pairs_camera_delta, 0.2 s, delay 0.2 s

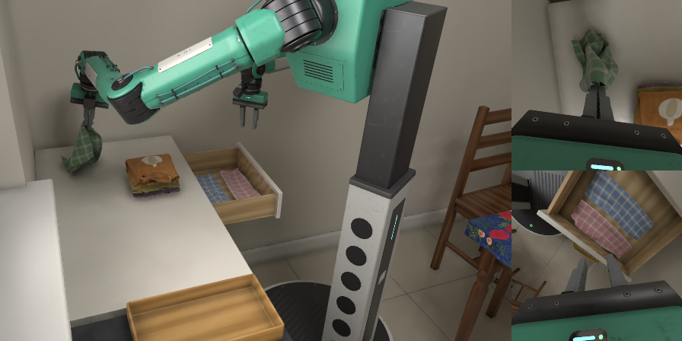R -25 -161 1714, -7 87 49, -95 -20 23, 33. L -529 -156 1562, -28 75 60, 95 14 27, 2. Base. Camera 1633, 7 -87 -49

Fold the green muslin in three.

R: position x=+0 y=+0 z=+0 | L: position x=+6 y=-46 z=-22 rotation rx=-2.9 ry=+10.0 rz=+12.3 grip=-2
